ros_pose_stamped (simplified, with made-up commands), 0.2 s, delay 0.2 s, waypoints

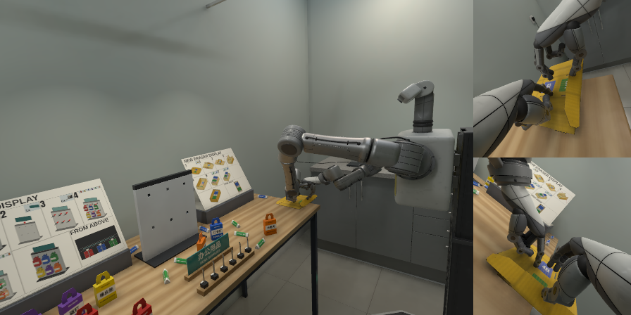R 619 -124 40, 37 5 -93, 92 12 37, 41, tips 14 21 134, 26 79 135, 7 79 135, -11 43 71. L 634 -21 9, 1 -2 -100, -59 81 -2, 0, tips 27 -86 102, 31 -120 131, 5 -43 70, -11 -40 63. Base. Camera 5 1235 553, 62 -76 -17, -78 -62 -7
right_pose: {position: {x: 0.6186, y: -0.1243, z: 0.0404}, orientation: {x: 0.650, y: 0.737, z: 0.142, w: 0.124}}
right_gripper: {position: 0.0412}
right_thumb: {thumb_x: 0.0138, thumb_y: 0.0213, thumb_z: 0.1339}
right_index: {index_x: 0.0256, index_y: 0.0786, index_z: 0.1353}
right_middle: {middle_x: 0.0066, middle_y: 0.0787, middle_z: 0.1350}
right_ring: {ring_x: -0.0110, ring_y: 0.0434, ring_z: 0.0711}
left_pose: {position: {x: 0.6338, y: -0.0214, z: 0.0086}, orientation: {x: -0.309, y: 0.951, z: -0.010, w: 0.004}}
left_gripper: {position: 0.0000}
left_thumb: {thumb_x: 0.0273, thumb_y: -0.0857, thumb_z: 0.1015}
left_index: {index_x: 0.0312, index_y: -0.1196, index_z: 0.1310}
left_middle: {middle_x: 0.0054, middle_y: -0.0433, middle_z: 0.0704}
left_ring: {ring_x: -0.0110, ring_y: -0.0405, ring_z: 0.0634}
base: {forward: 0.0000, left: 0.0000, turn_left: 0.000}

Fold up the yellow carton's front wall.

right_pose: {position: {x: 0.6218, y: -0.1254, z: 0.0347}, orientation: {x: 0.649, y: 0.735, z: 0.147, w: 0.128}}
right_gripper: {position: 0.0262}
right_thumb: {thumb_x: 0.0146, thumb_y: 0.0260, thumb_z: 0.1335}
right_index: {index_x: 0.0257, index_y: 0.0788, index_z: 0.1353}
right_middle: {middle_x: 0.0066, middle_y: 0.0788, middle_z: 0.1351}
right_ring: {ring_x: -0.0103, ring_y: 0.0435, ring_z: 0.0712}
left_pose: {position: {x: 0.6314, y: -0.0208, z: 0.0028}, orientation: {x: -0.303, y: 0.953, z: -0.002, w: 0.000}}
left_thumb: {thumb_x: 0.0278, thumb_y: -0.0863, thumb_z: 0.1011}
left_index: {index_x: 0.0333, index_y: -0.1128, index_z: 0.1330}
left_middle: {middle_x: 0.0057, middle_y: -0.0429, middle_z: 0.0702}
left_ring: {ring_x: -0.0111, ring_y: -0.0405, ring_z: 0.0633}
base: {forward: 0.0000, left: -0.0003, turn_left: 0.000}
